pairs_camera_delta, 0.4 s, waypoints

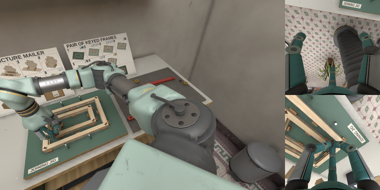R -381 162 564, 4 72 69, -76 48 -45, 2, tips 0 -11 146, 7 5 146, -6 3 146. L -416 232 245, 0 72 70, 42 -63 65, 142, tips 0 82 147, 71 -41 147, -71 -41 147. Base. Head -65 44. Camera 618, 0 -72 -70

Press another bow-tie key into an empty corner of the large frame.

R: position x=-48 y=+36 z=-10 rotation rx=+0.0 ry=-3.1 rz=-2.4 grip=-2 thumb thumb_x=-1 thumb_y=+6 thumb_z=-3 index index_x=-8 index_y=-7 index_z=-6 middle middle_x=+5 middle_y=-2 middle_z=-3 | L: position x=+0 y=+0 z=-1 | base forward=+0 left=+0 turn_left=+0.0
